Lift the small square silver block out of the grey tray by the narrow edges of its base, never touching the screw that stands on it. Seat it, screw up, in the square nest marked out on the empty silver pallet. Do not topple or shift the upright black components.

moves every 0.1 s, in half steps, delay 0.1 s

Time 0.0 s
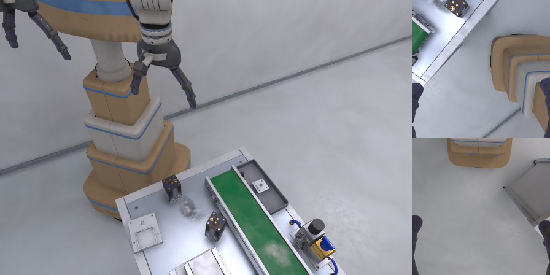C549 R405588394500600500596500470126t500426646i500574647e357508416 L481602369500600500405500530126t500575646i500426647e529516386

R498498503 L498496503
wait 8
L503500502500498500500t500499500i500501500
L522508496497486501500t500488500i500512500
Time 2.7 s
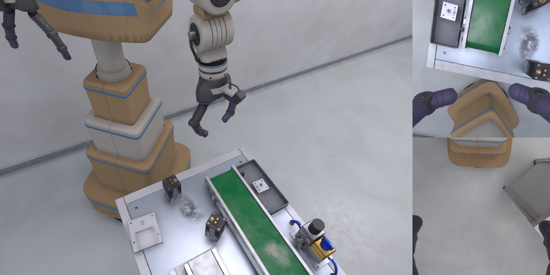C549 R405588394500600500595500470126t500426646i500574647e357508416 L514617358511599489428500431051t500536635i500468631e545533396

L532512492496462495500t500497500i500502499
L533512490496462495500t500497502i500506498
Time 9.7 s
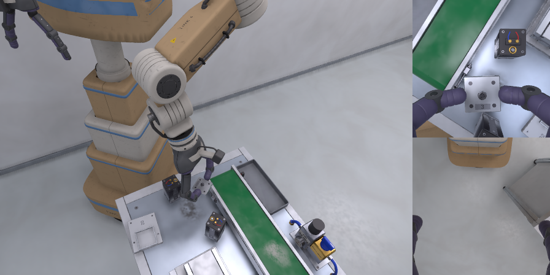C549 R405588394500600500595500470126t500426646i500574647e357508416 L505638329529594483450500413031t500525630i500478631e516543371

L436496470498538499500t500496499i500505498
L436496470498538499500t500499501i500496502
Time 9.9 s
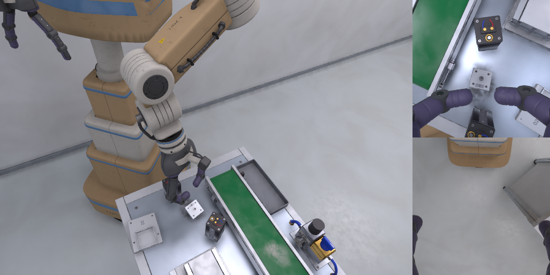C549 R405588394500600500595500470126t500426646i500574647e357508416 L498638325527594480439501421020t500521629i500484628e512543369

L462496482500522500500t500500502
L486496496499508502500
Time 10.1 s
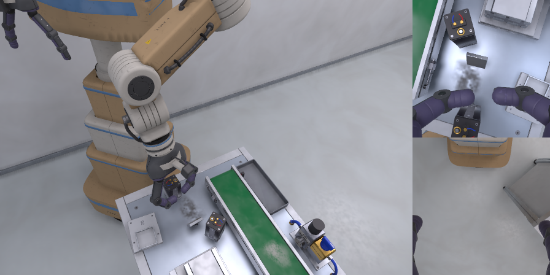C549 R405588394500600500595500470126t500426646i500574647e357508416 L491638322524594476428501430017t500519628i500486628e508543367

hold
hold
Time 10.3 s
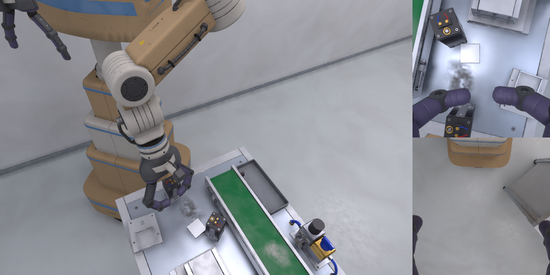C549 R405588394500600500595500470126t500426646i500574647e357508416 L489638321523594475426501433022t500520630i500481630e507543367

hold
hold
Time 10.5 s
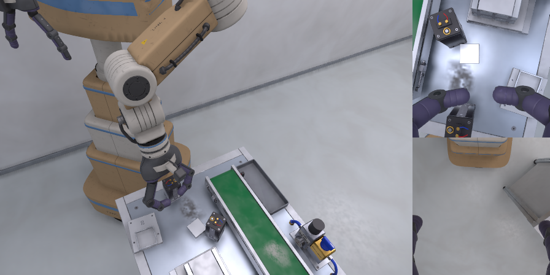C549 R405588394500600500595500470126t500426646i500574647e357508416 L490638321523594475426500433022t500520630i500481630e507543367

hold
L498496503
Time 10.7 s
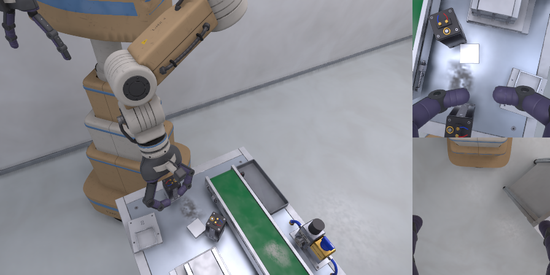C549 R405588394500600500595500470126t500426646i500574647e357508416 L490638321523594475426500433022t500520630i500481630e507543367

hold
L503504502498500496500t500510500i500490500
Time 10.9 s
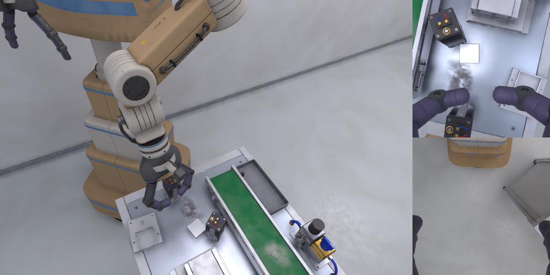C549 R405588394500600500595500470126t500426646i500574647e357508416 L489638321523594475426500433022t500520630i500481630e507543367

L513522499489502491500t500512501i500489500
L519536496481504485500
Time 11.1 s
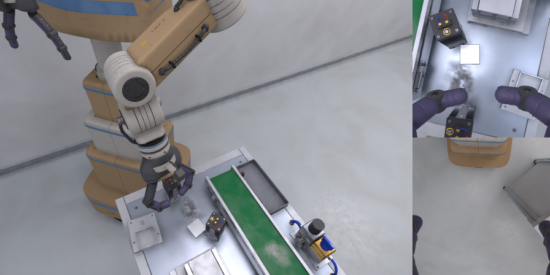C549 R405588394500600500595500470126t500426646i500574647e357508416 L490639320525593474426501433032t500525630i500476630e507543367

L524544497477504480500e488544497
L527546496474504478500t500501500e484558499
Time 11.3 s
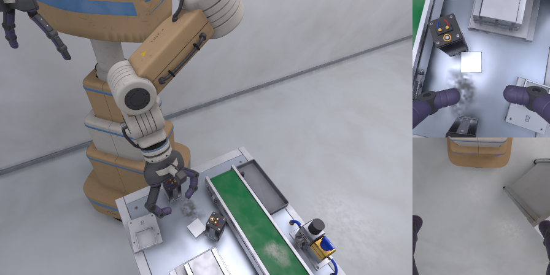C549 R405588394500600500595500470126t500426646i500574647e357508416 L493644319530589466425500434044t500531631i500471630e506546367

L525546495474504478500t500500499e483560501
L524542497478504483500e488556504
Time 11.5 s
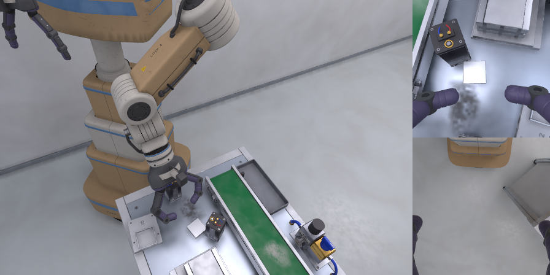C549 R405588394500600500595500470126t500426646i500574647e357508416 L496649318536583458424500435045t500532631i500470630e505552367

L520536499485504490500e498542506
L514522500492502494500e501528506
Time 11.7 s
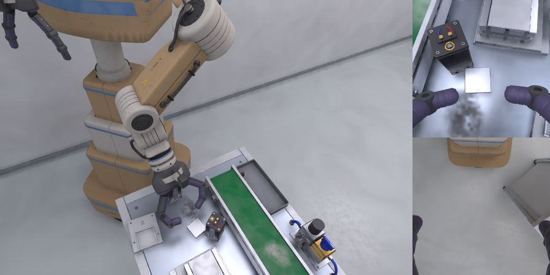C549 R405588394500600500595500470126t500426646i500574647e357508416 L499654318540578452423500436045t500531630i500470630e503557367

L506508502
hold
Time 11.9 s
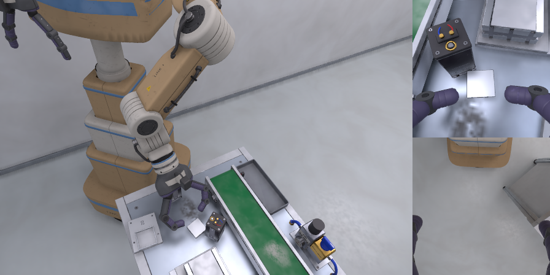C549 R405588394500600500595500470126t500426646i500574647e357508416 L500656317541577451423500436045t500531630i500470630e504560368

hold
hold
L503506499
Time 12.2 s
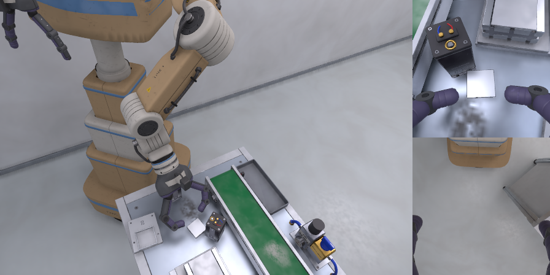C549 R405588394500600500595500470126t500426646i500574647e357508416 L500656317541576450423500436045t500531630i500470630e504561368

L506518494
L508522491
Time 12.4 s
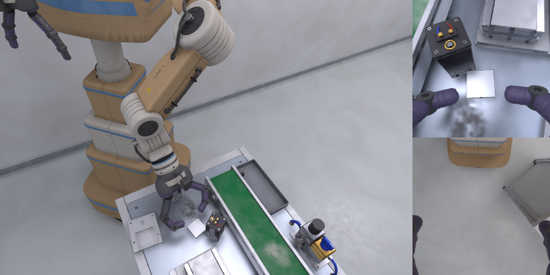C549 R405588394500600500595500470126t500426646i500574647e357508416 L500657317541576450423500436045t500531630i500470630e504561368

L507518493
L503514495
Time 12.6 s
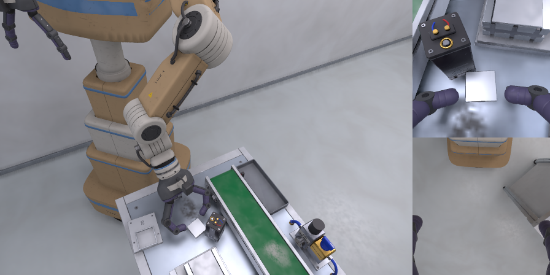C549 R405588394500600500595500470126t500426646i500574647e357508416 L501660316541576450423500436045t500531630i500470630e503563368

L502514497
L501508498e506514506
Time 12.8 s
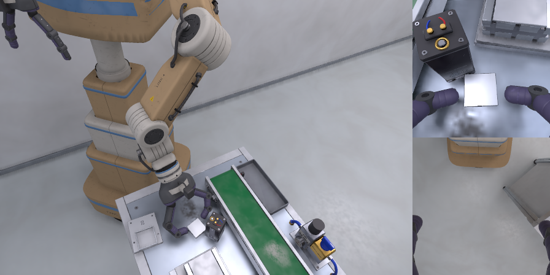C549 R405588394500600500595500470126t500426646i500574647e357508416 L502662315541576450423500436045t500531630i500470630e502565368

L502504501e510512507
hold
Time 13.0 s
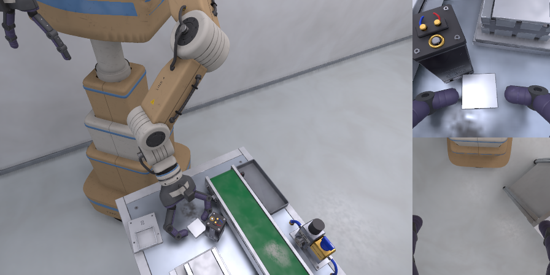C549 R405588394500600500595500470126t500426646i500574647e357508416 L502663314541576450423500436045t500531630i500470630e502566369

L501498503
hold
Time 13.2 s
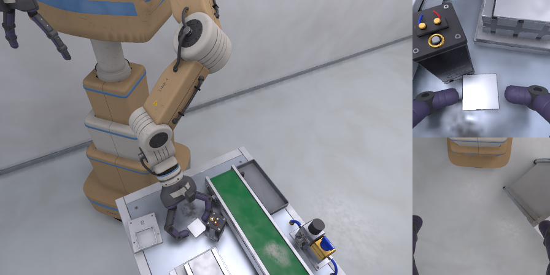C549 R405588394500600500595500470126t500426646i500574647e357508416 L502664314541576450423500436045t500531630i500470630e503567369

hold
Lt500496500i500506500
Lt500490500i500511500
Lt500494500
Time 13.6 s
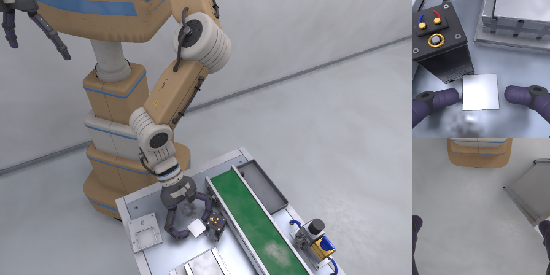C549 R405588394500600500595500470126t500426646i500574647e357508416 L502664314541576450423500436043t500531630i500471630e503567369

Lt500496500i500505500
L499496502502500501500t500500499i500502499
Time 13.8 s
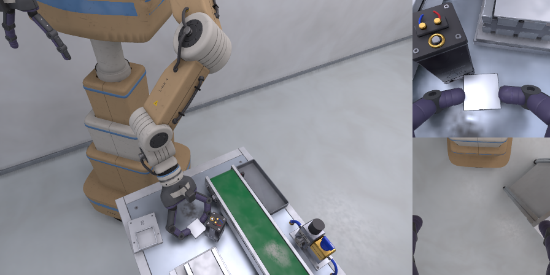C549 R405588394500600500595500470126t500426646i500574647e357508416 L502664314541576450423500436032t500525631i500477631e503567369

Lt500498498i500505497
Lt500499498
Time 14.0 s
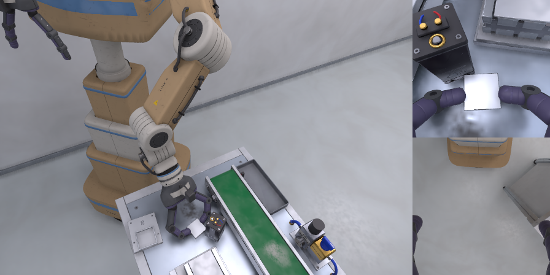C549 R405588394500600500595500470126t500426646i500574647e357508416 L502664314541577451423500436032t500525631i500477631e503567369

Lt500496499i500506498
Li500506498
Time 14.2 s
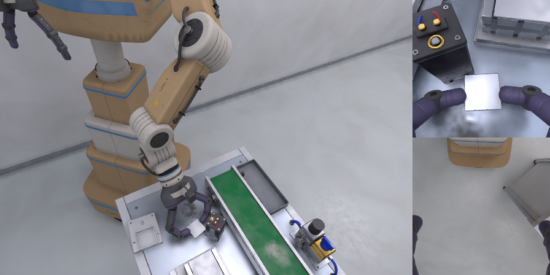C549 R405588394500600500595500470126t500426646i500574647e357508416 L502664314541577451423500436032t500526630i500478630e503567369

Lt500495498i500507498
Lt500495498
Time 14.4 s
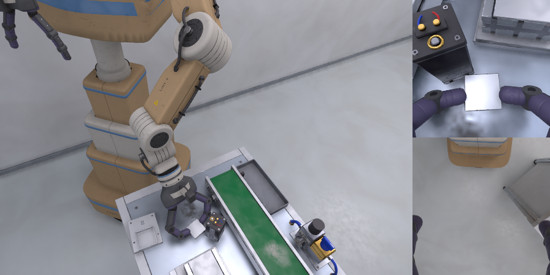C549 R405588394500600500595500470126t500426646i500574647e357508416 L502664314541577451423500436032t500526630i500477630e503567369

L499496504
L494484508
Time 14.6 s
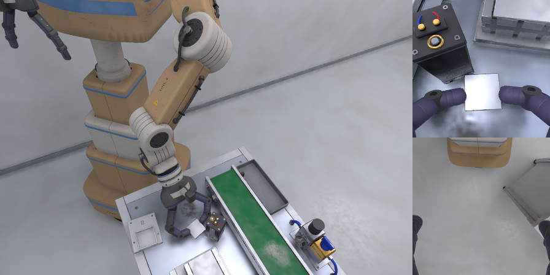C549 R405588394500600500595500470126t500426646i500574647e357508416 L502664314541577451423500436032t500526630i500477630e503567369

L492468512
L492446512
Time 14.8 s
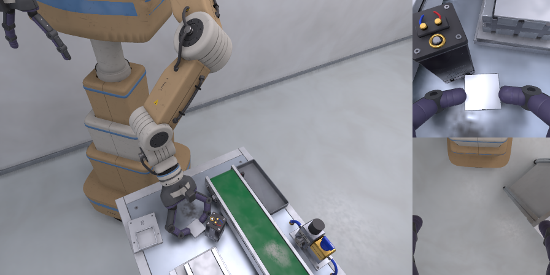C549 R405588394500600500595500470126t500426646i500574647e357508416 L502663315540577451423500437032t500525630i500477630e504566369

L492430512i500508497
L494418508502496501500t500494498i500509496
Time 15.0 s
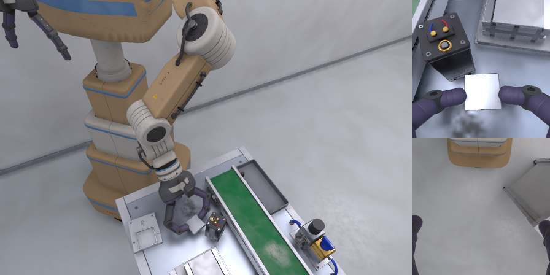C549 R405588394500600500595500470126t500426646i500574647e357508416 L501658316540577451423500437032t500526630i500477631e505563369

L497418508507492504500t500493497i500511495
L504438508512484511500t500492497i500512495
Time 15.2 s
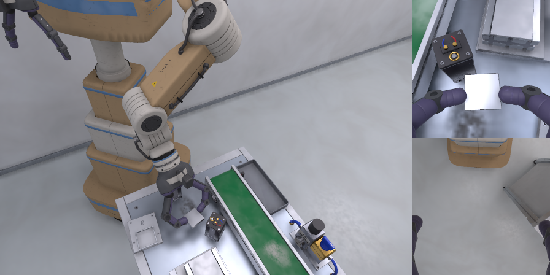C549 R405588394500600500595500470126t500426646i500574647e357508416 L501650316540577451423499436032t500526630i500478631e508558369

L507460507518476517500t500491496i500514494
L509472508520474520500t500490496i500515493
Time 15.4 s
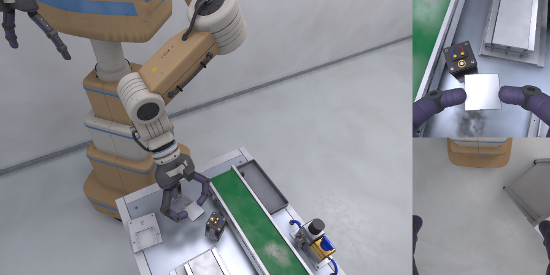C549 R405588394500600500595500470126t500426646i500574647e357508416 L501644317539581456426499433031t500525630i500478630e510554369

L509478511520474520500
L513482513519474522500t500493497i500511496
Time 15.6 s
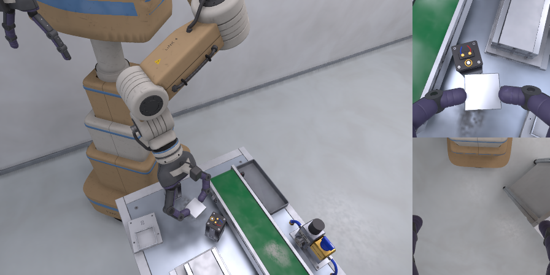C549 R405588394500600500595500470126t500426646i500574647e357508416 L502641318537586466433499426031t500525630i500478631e512552369

L513484513518474524500t500494497i500509496e509482504
L516486513517474525500t500495498i500508497e507482500
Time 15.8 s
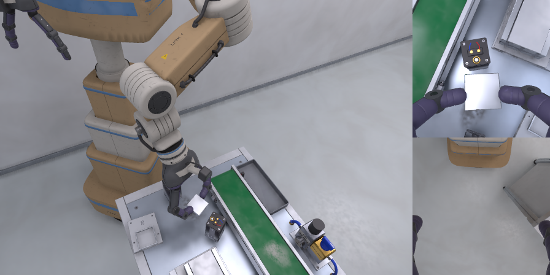C549 R405588394500600500595500470126t500426646i500574647e357508416 L503640319533591475441499420031t500525631i500478631e513550369

L514490512515476524500t500494497i500509496
L516492513514474526500t500496498i500507497
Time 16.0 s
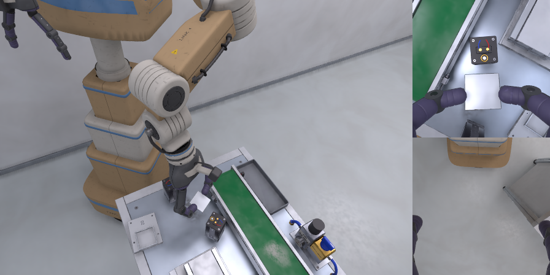C549 R405588394500600500595500470126t500426646i500574647e357507416 L505639320526595484449499414031t500525631i500478631e514548370

L514492512512474525500
L513496513511476527500e509494504
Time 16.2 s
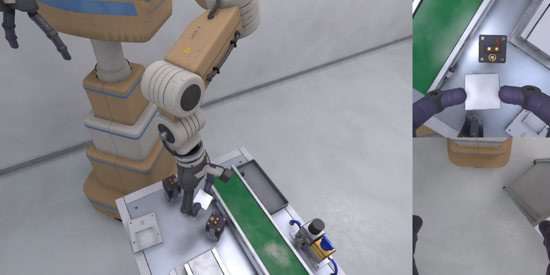C549 R405588394500600500595500470126t500426646i500574647e357508416 L506638322518598491457499410031t500525631i500478631e516548371

L514496514510474528500
L513494513508474527500t500495498i500508497
